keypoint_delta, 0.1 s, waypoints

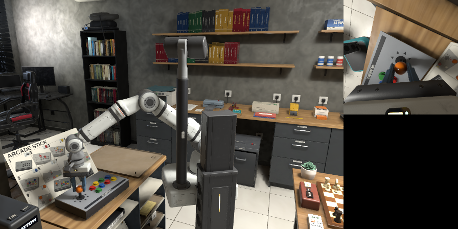R -426 635 1019, 0 100 0, -100 0 -7, 32. Base. Camera 1533, 0 27 96, 100 0 0

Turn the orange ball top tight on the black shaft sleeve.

R500500501463501483536500515 B500500500
